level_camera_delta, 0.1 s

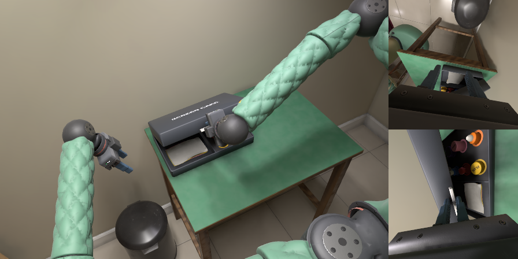R -16 791 738, -32 65 69, 27 76 -59, 15. L -304 816 622, 39 90 18, -42 0 91, 59. Camera 959, -7 73 68, 100 9 0

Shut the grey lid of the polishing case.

R505520489506500502499 L500500500
